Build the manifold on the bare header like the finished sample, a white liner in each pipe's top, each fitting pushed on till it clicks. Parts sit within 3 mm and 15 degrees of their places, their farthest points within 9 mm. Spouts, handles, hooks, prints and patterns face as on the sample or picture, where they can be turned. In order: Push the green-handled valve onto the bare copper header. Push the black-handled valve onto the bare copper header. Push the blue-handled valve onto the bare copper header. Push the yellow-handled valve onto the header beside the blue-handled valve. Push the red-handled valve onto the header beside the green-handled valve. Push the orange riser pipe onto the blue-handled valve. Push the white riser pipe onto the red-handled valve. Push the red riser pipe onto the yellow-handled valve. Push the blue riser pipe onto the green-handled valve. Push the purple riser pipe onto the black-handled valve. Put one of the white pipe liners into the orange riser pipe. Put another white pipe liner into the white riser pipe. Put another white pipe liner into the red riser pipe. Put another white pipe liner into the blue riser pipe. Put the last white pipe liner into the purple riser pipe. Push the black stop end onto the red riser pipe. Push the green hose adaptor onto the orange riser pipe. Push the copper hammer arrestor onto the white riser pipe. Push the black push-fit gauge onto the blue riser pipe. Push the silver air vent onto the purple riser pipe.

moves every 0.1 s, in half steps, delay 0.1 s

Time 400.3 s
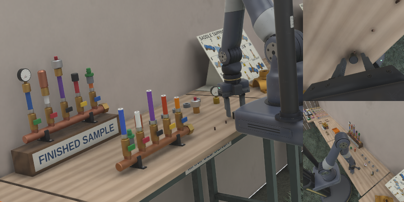C514 R565636710500600501596499528044e573495696

R500500500500500500464
hold
hold
R502486499
R500464497
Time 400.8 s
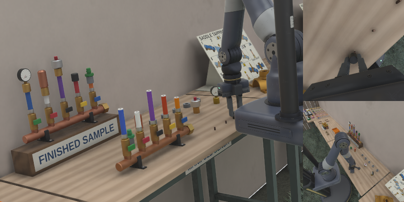C514 R565636710500600501596499529025e573495696

R487442487501496502500
R466430468498490501500
R449430451498488501500
R439438441500486500500
R435444437500482500500
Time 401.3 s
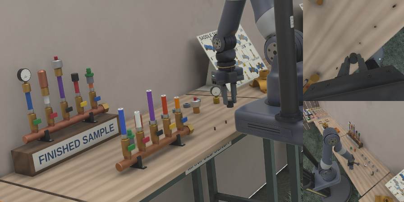C514 R558621703500600501594500534025e580485678

R432446437498480501500
R431446435497480500500
R432450437497480500500
R430448434498478501500
R432450437498478501500
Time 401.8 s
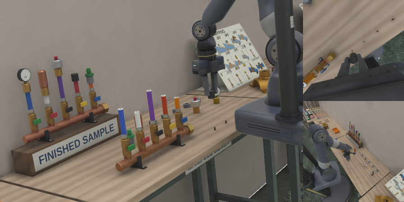C514 R540606686500600501586499551025e584480661

R432450437498478501500
R429448436498480501500
R429448436498480501500
R434450438497480500500
R431448435498480501500
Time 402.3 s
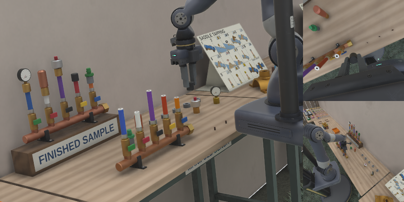C514 R521592668500600501575500567025e585480655

R430450434500482500500
R436464438500486500500
R444482448498490501500
R460500463498494501500
R479518481498496501500
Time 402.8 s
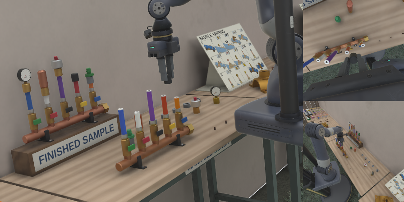C514 R503581651500600501564500577025e577481651

R495520494
R500510500
hold
hold
hold
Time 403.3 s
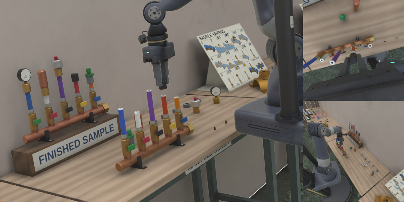C514 R500584649499600500562500578025e572483650

hold
hold
hold
R504498502
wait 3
R500508503
R498518504
R500524503500500497500
R501522502
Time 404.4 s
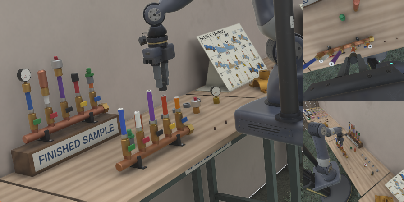C514 R499586649499600500562500578025e571483650

R501516502
R501512502
R501512502
R503514500
R503516500
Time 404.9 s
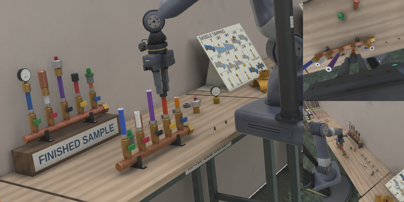C514 R499591649500600500562500578025e568484650

R501516502
R501514502
R501512502
R503512500
R503516500
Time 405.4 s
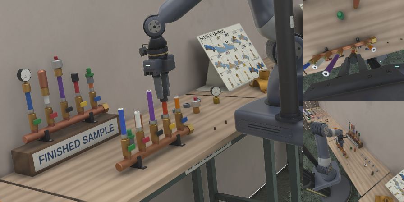C514 R499595649500600500562500578025e566485650

R503522500
R504526502
R504532502
R504534502
R504538502
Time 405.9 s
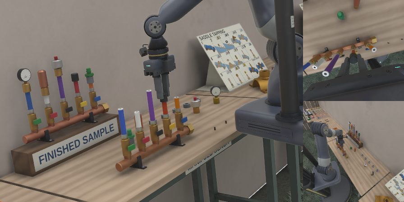C514 R499595649499600500562500578025e566485650

R504538502
R504524502
R504510502
R504508502
hold
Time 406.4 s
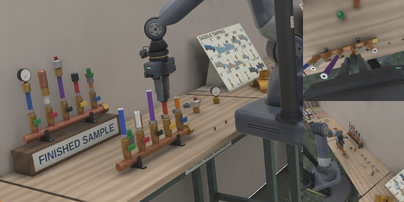C514 R499597649499600500562500578025e565486650

hold
R501500502500500500500
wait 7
R501498502500500500516
hold
hold
R503500500
